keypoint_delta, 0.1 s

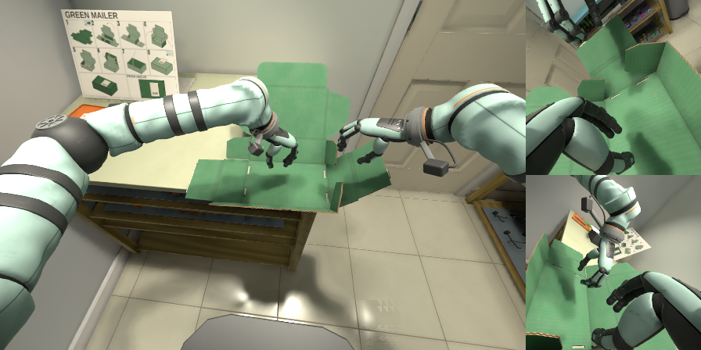R 184 346 323, -22 97 12, -74 -25 62, 34, tips 13 16 104, 18 63 105, 3 63 105. L 33 424 364, -15 99 -5, -93 -15 -32, 28, tips 13 -18 104, 18 -57 105, 3 -61 105. Base. Head 7 43. Camera 1328, -2 79 61, 100 2 0

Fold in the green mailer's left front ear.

R423500529547497467541520479t500500500i500500500m500500500 L444476488523506507514497503t500497500i500502500m500505500 B500500500
